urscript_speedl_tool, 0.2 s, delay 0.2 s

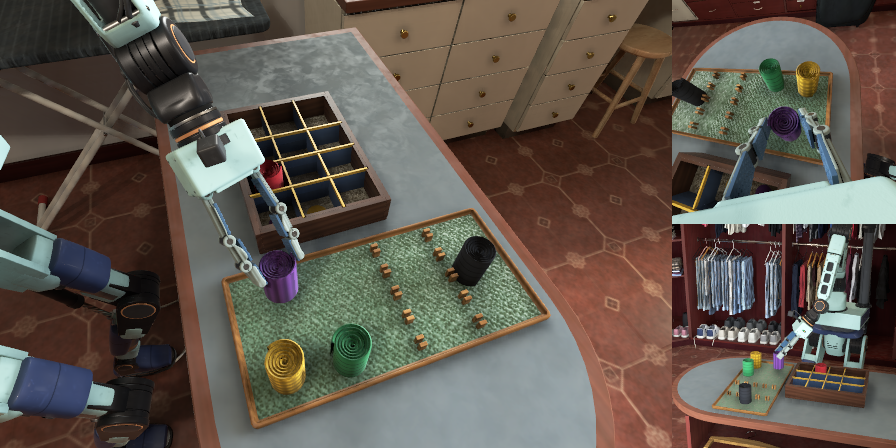R -71 459 283, 44 76 -48, -74 1 -67, 51. Base. Camera 567, 3 80 60, 100 -3 0

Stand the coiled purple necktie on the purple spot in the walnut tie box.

speedl(in_tool([0.011, -0.069, -0.158, 0.16, 0.00, -0.18]), a=5)
rq_move(178)
set_base([0.000, 0.000, 0.00])
